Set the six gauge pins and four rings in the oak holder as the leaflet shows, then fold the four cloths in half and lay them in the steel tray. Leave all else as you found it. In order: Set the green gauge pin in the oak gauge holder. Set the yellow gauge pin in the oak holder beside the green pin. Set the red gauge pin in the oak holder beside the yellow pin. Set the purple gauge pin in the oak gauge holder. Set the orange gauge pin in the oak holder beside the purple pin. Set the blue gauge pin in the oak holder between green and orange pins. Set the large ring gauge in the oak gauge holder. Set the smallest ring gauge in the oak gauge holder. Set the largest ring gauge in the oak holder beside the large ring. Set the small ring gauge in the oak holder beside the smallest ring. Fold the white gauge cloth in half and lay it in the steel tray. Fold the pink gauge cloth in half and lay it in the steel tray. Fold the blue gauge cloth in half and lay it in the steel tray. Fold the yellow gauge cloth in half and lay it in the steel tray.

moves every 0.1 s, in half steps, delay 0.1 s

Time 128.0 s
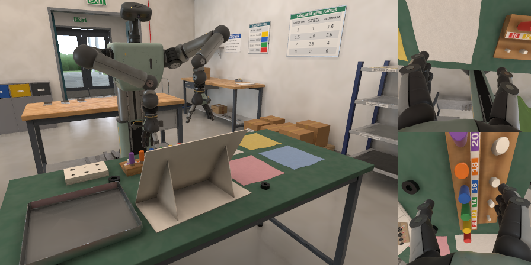C517 R440608531498600498448500586122t500429646i523569647m500569647r477570647e378501525 L499586591500600500414500449126t500576645i523426647m500426647r477426647e530470642

R490478493t500503499i500496499m500496499r500496499
R482480486i500496500m500496500r500495500e487482497
R474478480t500504500i500495500m500495500r500494500
R465482472i500495500m500494500r500494500
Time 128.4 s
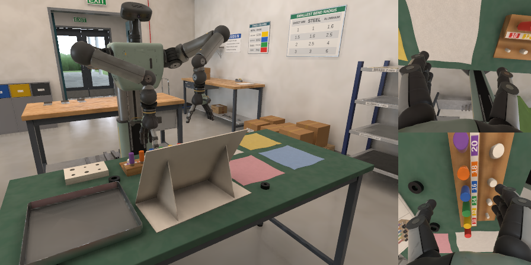C517 R438603529498600498448500586113t500433645i523564647m500564646r477564646e375497524 L499586591500600500414500449126t500576645i523426647m500426647r477426647e530470642

R460490468502500499500t500505500i500495500m500495500r500494500
R456494462t500507500i500495500m500495500r500495500
R453498459t500504500i500495500m500494500r500495500
R451500458499500498500t500506500i500495500r500496500
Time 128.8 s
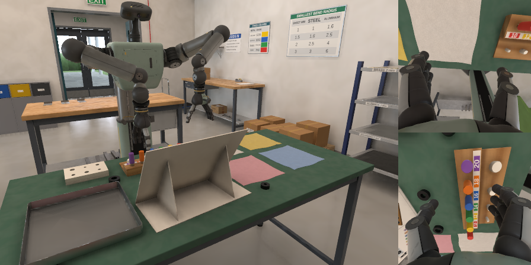C517 R430600522498600499449500586102t500438645i523558647m500558646r477557646e366495523 L498586591500600500414500449126t500576645i523426647m500426647r477426647e530470642

R448500454t500503499i500495500m500495500r500495500
R448502454t500506499i500495500m500495500
R448502454i500495500m500495500r500495500
R451502458t500503500i500495500m500495500r500496500e469498500
